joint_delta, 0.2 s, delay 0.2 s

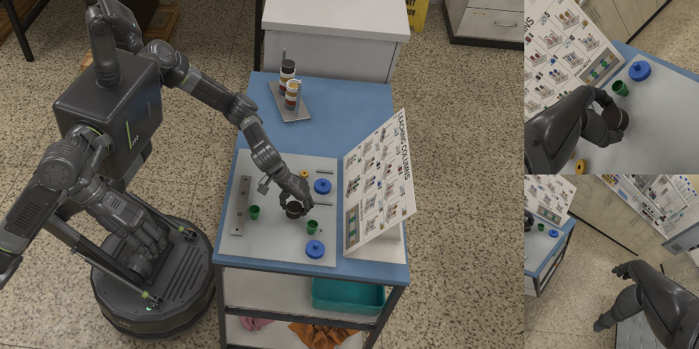R joints 121 88 -61 119 -81 107 -148, 303 -401 426, 0 0 -100, 100 0 0, 96, tips 15 -12 123, 21 106 124, 4 106 125, -13 107 122, -28 104 102. L joints 52 18 -56 94 18 -87 57, 551 59 52, 0 0 -100, -100 -5 0, 43, tips 15 -17 124, 24 -76 125, 6 -75 125, -10 -41 57, -21 -41 52. Torso joints 258. Base. Camera 708 -855 1283, -18 63 -76, 95 32 3

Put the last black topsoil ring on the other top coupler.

R500500500501500499500500 L524582555616569413490485t500485497i500508499m500507498r499499499l500500499 B500500500
